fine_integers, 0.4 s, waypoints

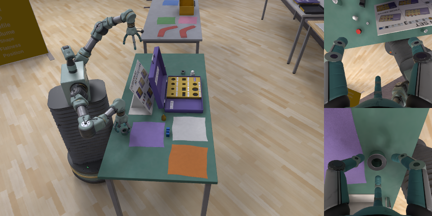R 304 -407 46, 0 0 -100, -65 76 0, 71, tips 0 -43 147, 38 22 147, -38 22 147. L 525 177 411, 0 0 -100, 0 -100 0, 142, tips 0 82 147, 71 -41 147, -71 -41 147. Base. Camera 280 -1727 1354, 18 73 -66, 96 -27 -4
30359,-40729,4579,10894,-29411,3,7138,0,-4345,14675,3775,2180,14694,-3802,2221,14667,52524,17730,41127,-31400,4,28,14210,0,8201,14657,7110,-4105,14653,-7109,-4104,14653,0,0,0

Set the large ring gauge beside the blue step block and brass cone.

30559,-40854,2331,10878,-29415,-3,7177,0,-4318,14675,3773,2169,14694,-3775,2174,14683,52546,17741,41119,-31412,6,14,14210,0,8201,14657,7110,-4105,14653,-7109,-4104,14653,0,0,0
